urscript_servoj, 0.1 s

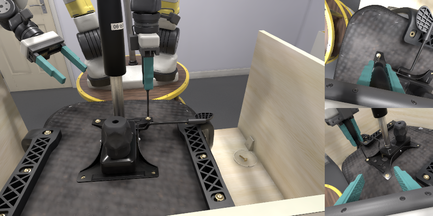R joints -15 -11 -45 137 51 55 -121, 434 -173 369, 47 68 -57, 82 -57 0, 74. L joints -19 9 0 111 -9 60 118, 496 47 348, 6 -4 -100, 99 8 6, 27. Camera 1071 21 645, -82 10 -56, 13 99 -2
servoj([-0.2536, -0.1860, -0.7883, 2.3879, 0.8949, 0.9627, -2.1093]) # right
rq_move(83) # right
servoj([-0.3387, 0.1526, -0.0070, 1.9288, -0.1513, 1.0442, 2.0566]) # left
rq_move(192) # left

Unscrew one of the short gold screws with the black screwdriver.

servoj([-0.2977, 0.1566, 0.0338, 1.9216, -0.1524, 1.0517, 1.6365]) # left
rq_move(255) # left
